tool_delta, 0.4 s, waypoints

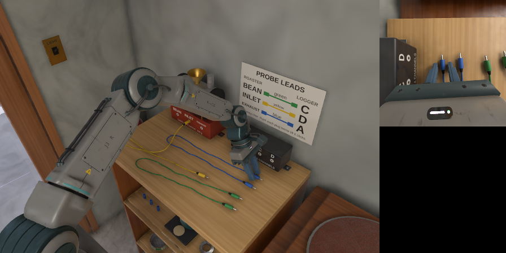R 179 764 681, 33 90 -28, -64 0 -77, 25. Base. Camera 1629, -3 63 78, 100 5 0

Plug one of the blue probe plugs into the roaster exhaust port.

R499500501500500500475 B500500500
